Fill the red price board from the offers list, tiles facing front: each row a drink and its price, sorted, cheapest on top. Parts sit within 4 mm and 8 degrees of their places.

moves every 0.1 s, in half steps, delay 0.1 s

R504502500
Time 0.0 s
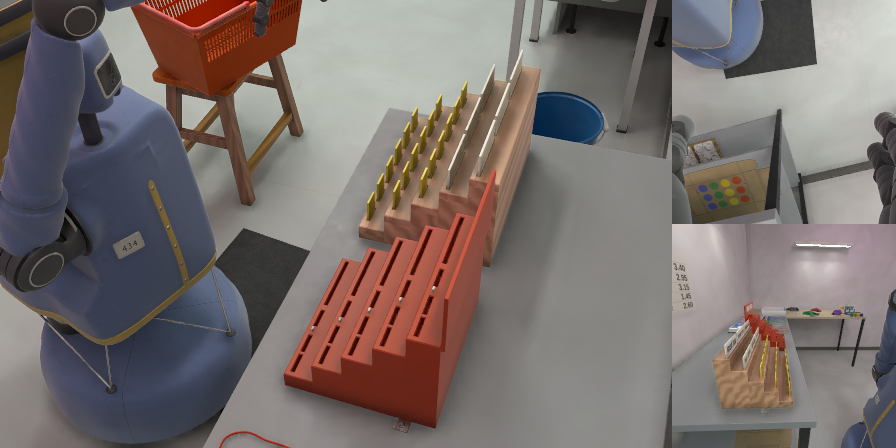C544 R460730657500600499565500576152t500408677i515590678m485590678e376681580

R504496500e480486498
R502482500e480472498
R502466500e480456498
R504456502e480448496
R504454502e483450493
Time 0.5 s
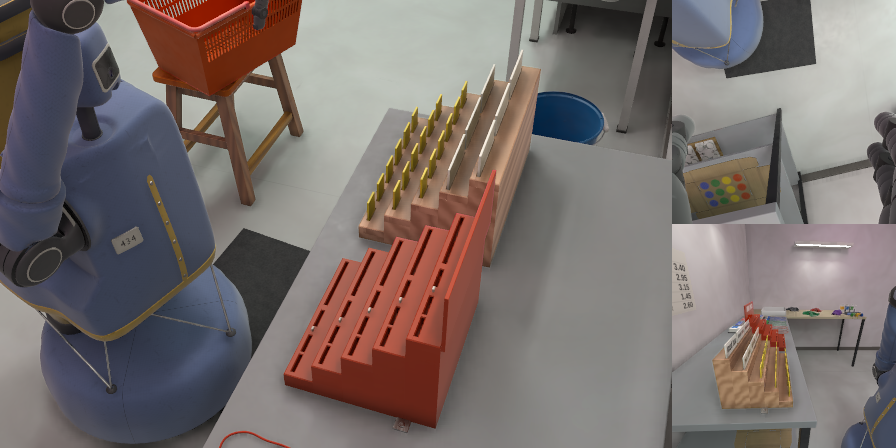C544 R460724657500600500565500576152t500408677i515590678m485590678e376675579

R504460500e482452495
R504472498e473450506
Re471466508
hold
hold
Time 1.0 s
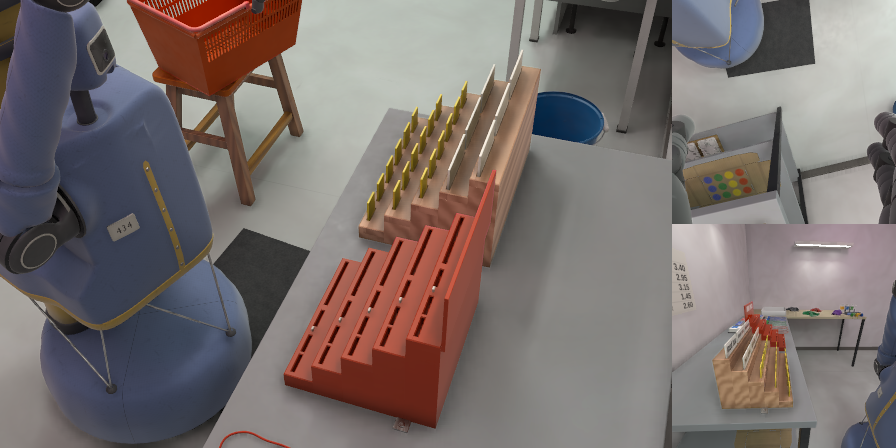C544 R460718657500600499565500576152t500408677i515590678m485590678e376668580

hold
hold
R502500502
R504496502e478486498
R504494500e478482498
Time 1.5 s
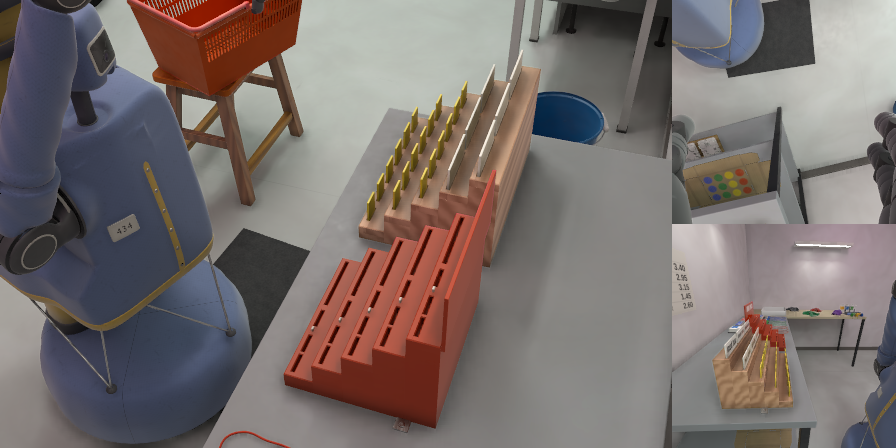C544 R460717657500600499565500576152t500408677i515590678m485590678e376668580

R504496500e478484498
Re478488498
hold
hold
R504502494502506502500
R507500489502516504500
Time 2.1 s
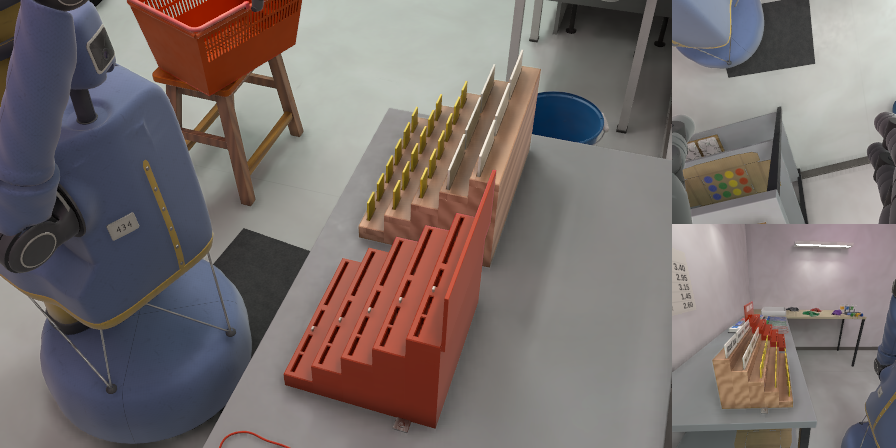C544 R460716657500600499565500576152t500408677i515590678m485590678e376667579

R510500477504530506500
R513498465507542507500
R514498449509558511500
R515498439511572513500
R520498429511584517500
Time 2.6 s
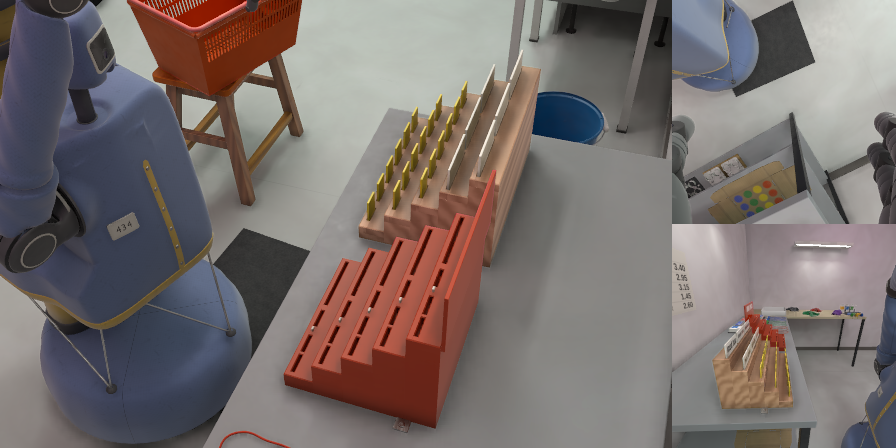C544 R462716649494600506588502547152t500408677i515590678m485590678e376665567

R520496425511590519500
R522500422510590521500
R520500421511590519500
R518500423511588519500
R518500423510586521500
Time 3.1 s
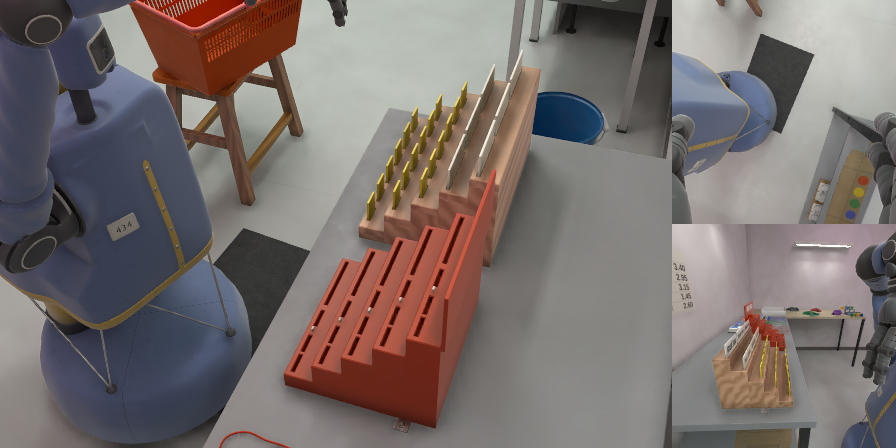C544 R467715629489596524593518469152t500408677i515590678m485590678e370664544

R518502421510584523500
R518504419510582523500
R516502419508580521500
R516502421508580521500
R514504421508580523500
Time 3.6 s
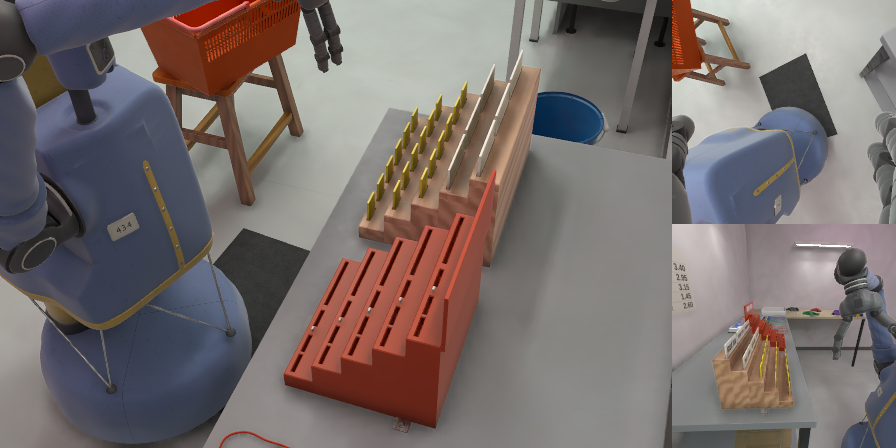C544 R471714608494592540541539418152t500408677i515590678m485590678e361666524

R514504419508578521500
R514504421509576519500
R512502423507576519500
R510502423505576516500
R510502423505576514500
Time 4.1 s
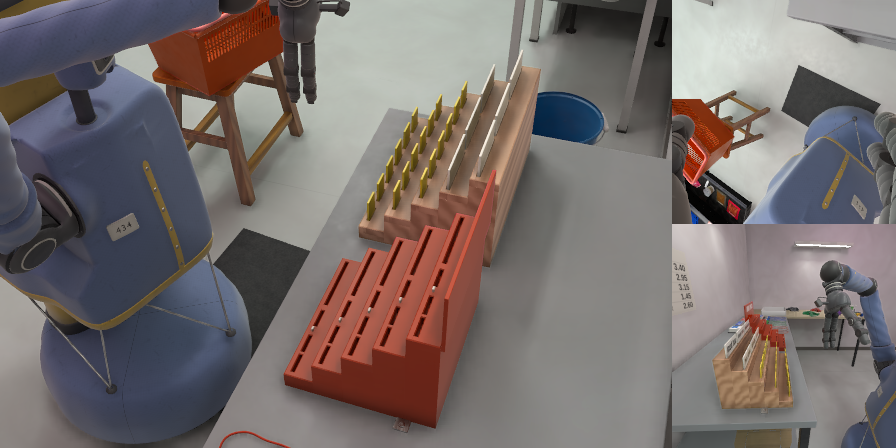C544 R474715588508588547471547417152t500408677i515590678m485590678e348667511

R508500424505574512500
R508500422503572510500
R508502422503570508500e425500480
R508500424504570506500e439510463
R508500420504568504500e450518452
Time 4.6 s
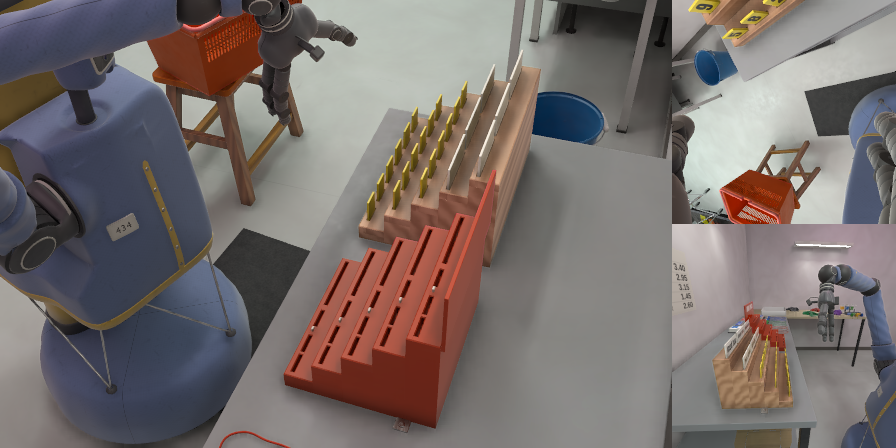C544 R476714567529587540422545457152t500408677i515590678m485590678e335668505

R508500422504566502500e460520451
R508500424504564500500e468524447
R508498424504564498500e478528444
R508498422502562496500e480526450
R506498424502562494500e481524456
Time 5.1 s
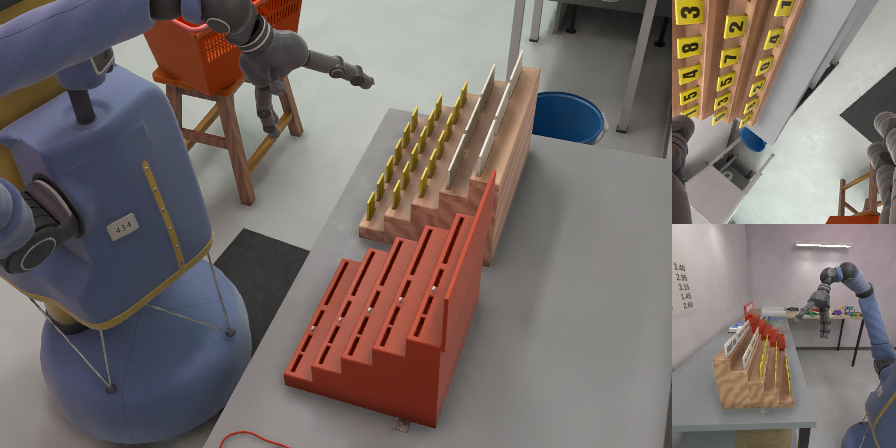C544 R477714546547585522412546511152t500408677i515590678m485590678e333674492

R506498426503560492500e476518468
R506498426501556490500e482518469
R506496430499552490500e480512478
R507498438499548490500e473502492
R506496452499540490500
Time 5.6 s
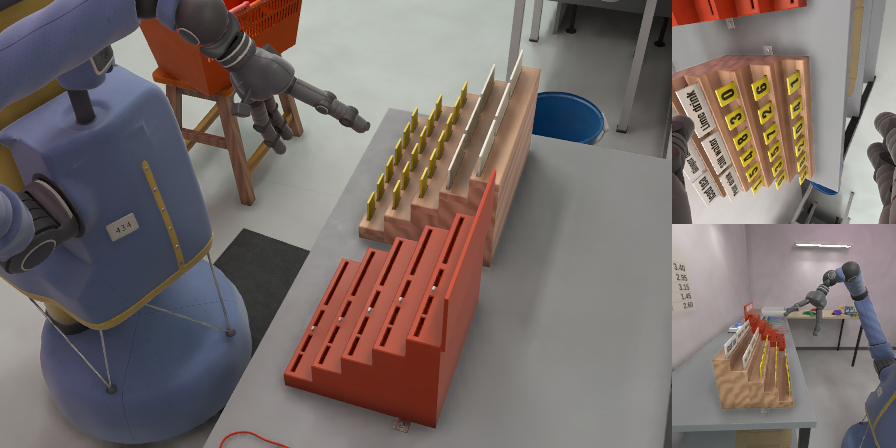C544 R478713525559581497433551554152t500408677i515590678m485590678e332677487

R503496462497530492500
R504500474496520494500
R503502484498512498500
R504502494498506500500
hold
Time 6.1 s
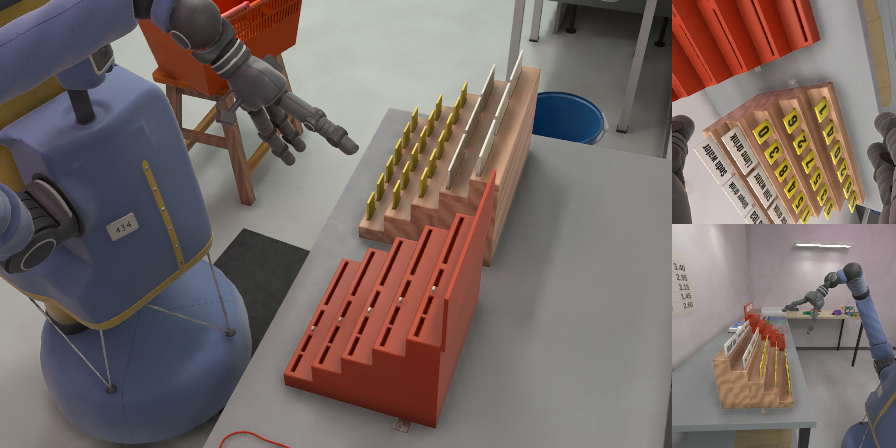C544 R478712517562577484449555566152t500408677i515590678m485590678e331676488

hold
hold
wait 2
R506504500
hold
R506504500
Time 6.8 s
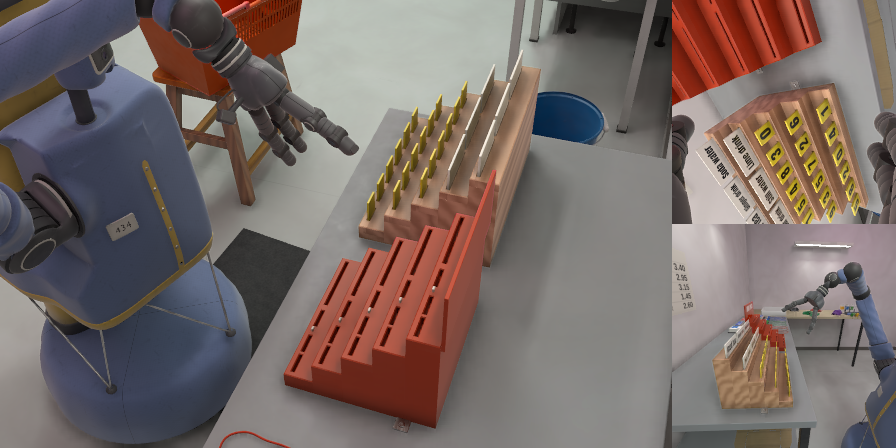C544 R479712517562577483449556565152t500408677i515590678m485590678e332676489

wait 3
R504504500
hold
hold
Re475502484
hold
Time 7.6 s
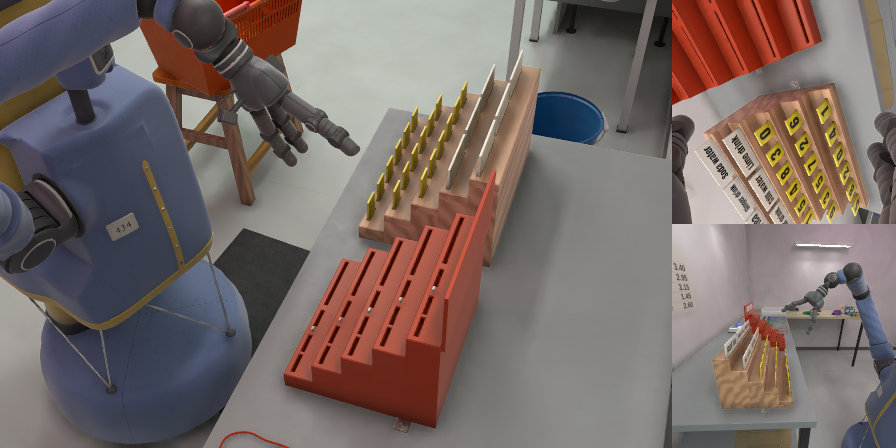C544 R479712517562577483449556565152t500408677i515590678m485590678e332675489

Re476496480
Re476494480
Re478492478
R502506500e476494478
Re476492478
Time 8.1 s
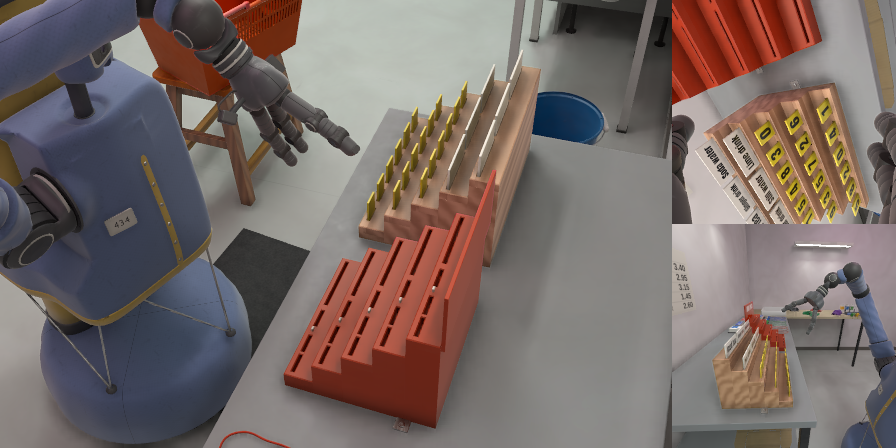C544 R479712517562577483449556565152t500408677i515590678m485590678e332672487

Re476488476
Re478488476
Re478486474
Re478486474
Re478484474
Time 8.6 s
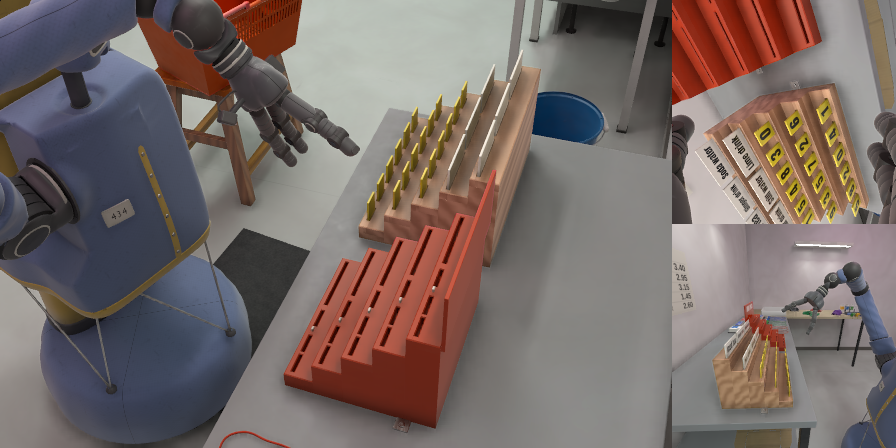C544 R479712517562577483449556565152t500408677i515590678m485590678e332667484

Re478482474
Re478480472
Re480478472
Re480478472
Re480478472
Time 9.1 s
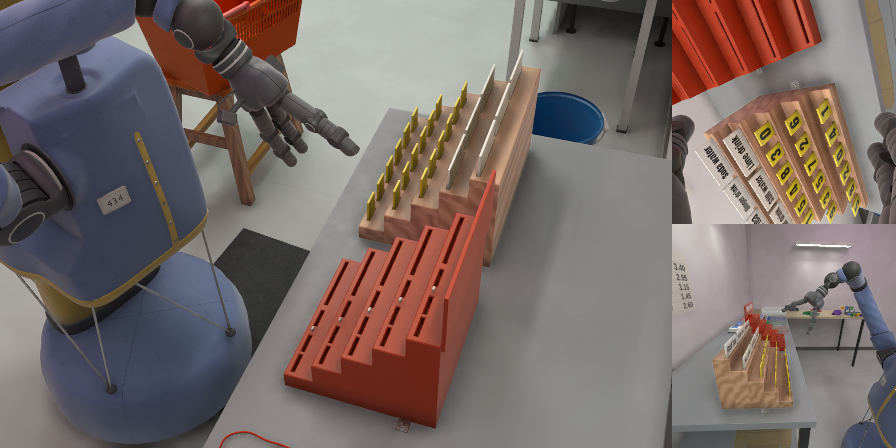C544 R479712517562577483449556565152t500408677i515590678m485590678e333660480

R504504500e480478472
Re480478472
Re480478472
Re482478472
Re482478472
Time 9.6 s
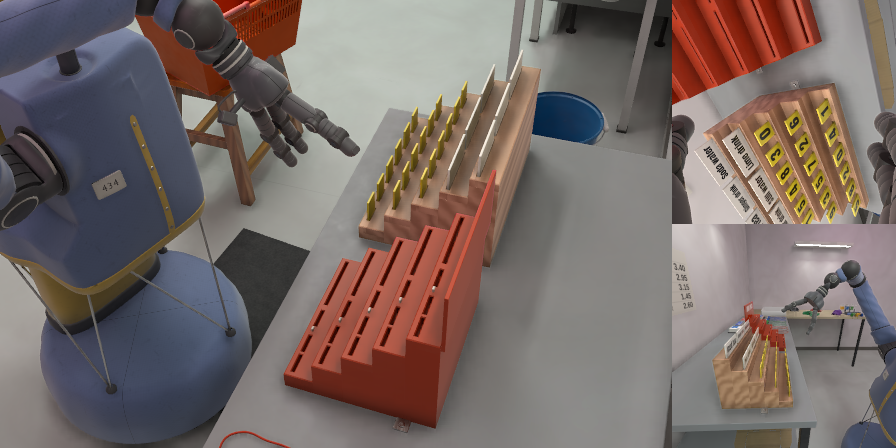C544 R479712517562577483449556565152t500408677i515590678m485590678e335652477

Re482478472
Re482476474
Re482476474
Re482478474
Re482478474
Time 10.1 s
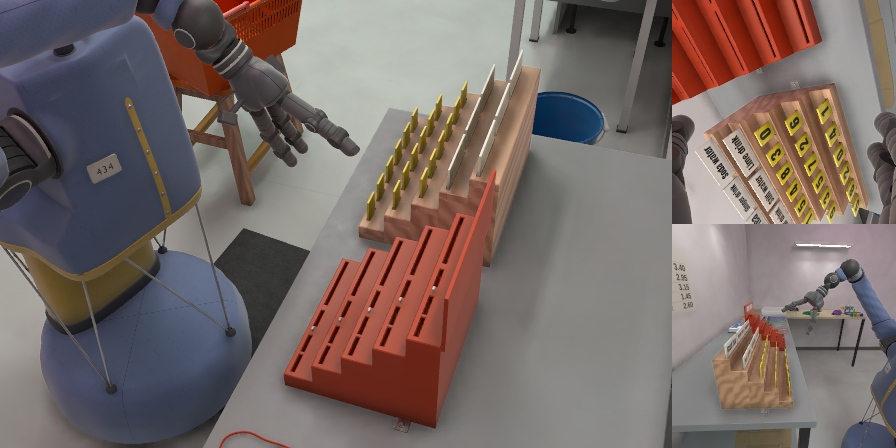C544 R479712517562577483449556565152t500408677i515590678m485590678e337644473

R504502500e484478475
Re484476475
Re484476475
Re484476475
Re484476477
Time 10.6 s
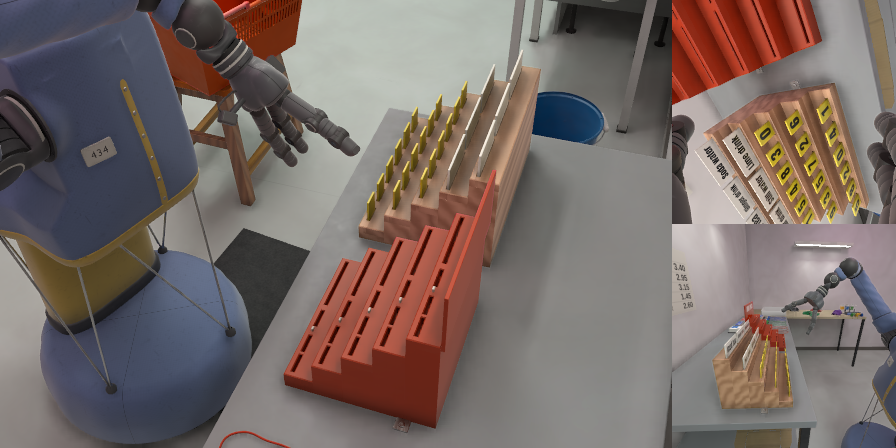C544 R479712517562577483449556565152t500408677i515590678m485590678e341636470

Re484476477
Re486478477
Re486478475
Re486478477
Re484478477
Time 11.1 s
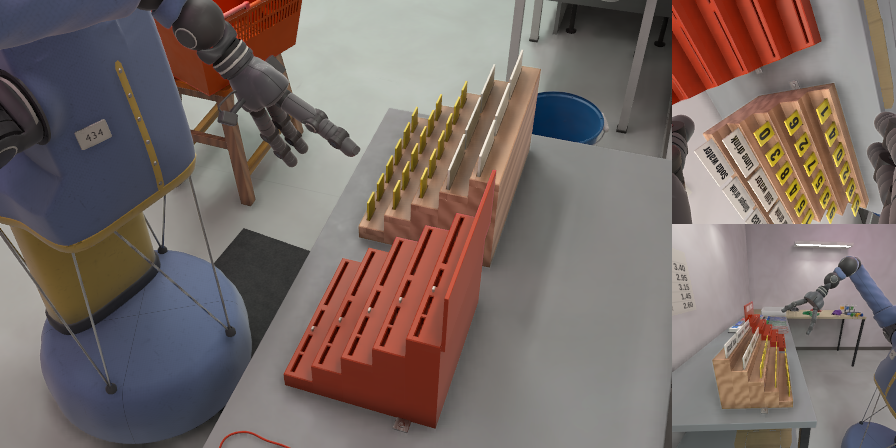C544 R479712517562577483449556565152t500408677i515590678m485590678e344628468

Re486480477
Re486478477
Re486478477
Re486478477
Re488478477
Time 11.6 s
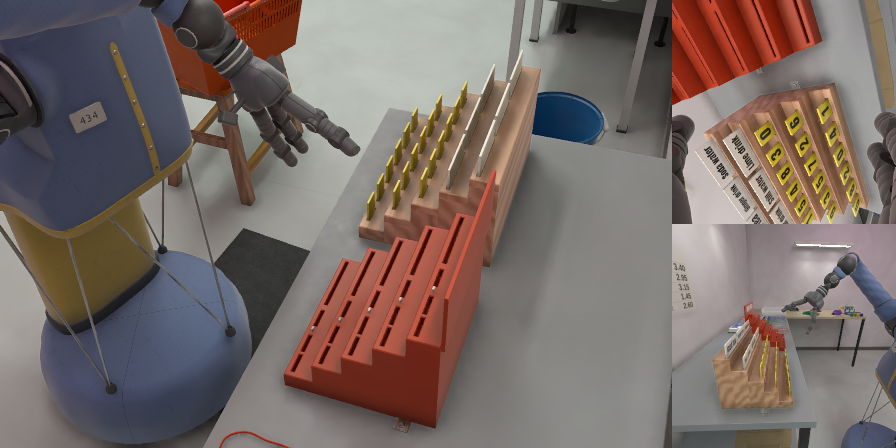C544 R479712517562577483449556565152t500408677i515590678m485590678e348621465

Re488478477
R504500500e488478477
Re488478477
Re490478477
Re490478477
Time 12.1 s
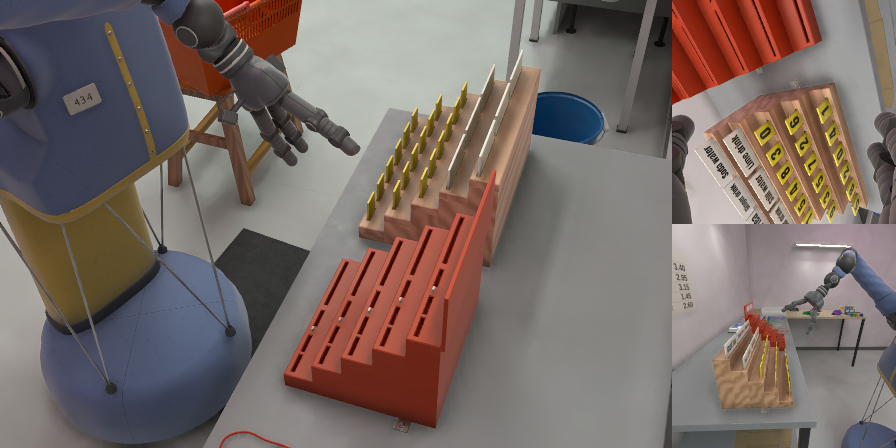C544 R479712517562577483449556565152t500408677i515590678m485590678e353614463

Re488480479
Re486484479
Re483488481
Re481490480
Re481490482
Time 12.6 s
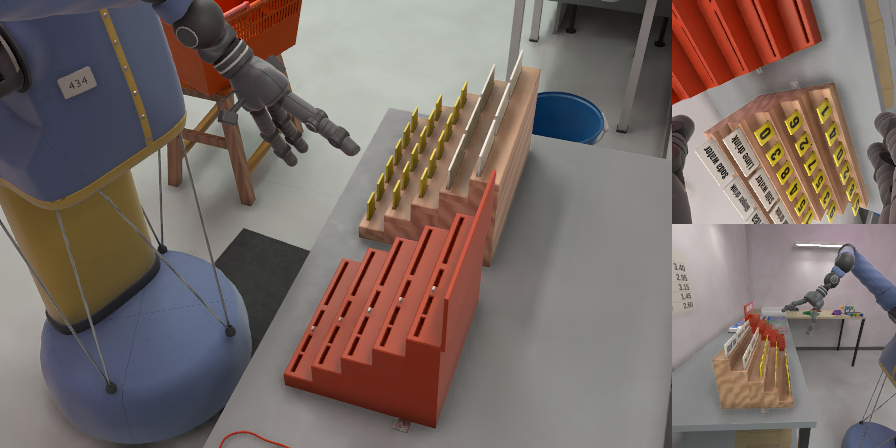C544 R479712517562577483449556565152t500408677i515590678m485590678e357609462

Re479492482
Re479494482
Re477496482
R502500500e475496482
Re475498482
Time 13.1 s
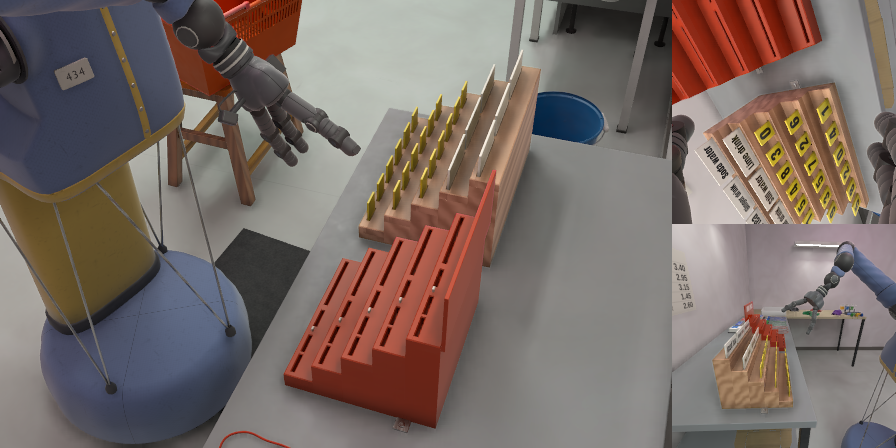C544 R479712517562577483449556565152t500408677i515590678m485590678e359606461

hold
hold
hold
hold
hold
R504502500e473500484
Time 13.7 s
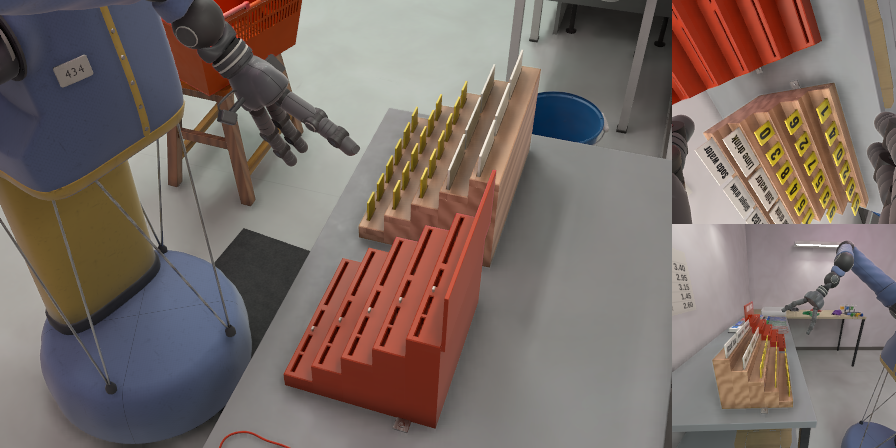C544 R479712517562577483449556565152t500408677i515590678m485590678e359605461

Re477498484
Re479496482
Re479496482
R504504500e481494480
Re483492481
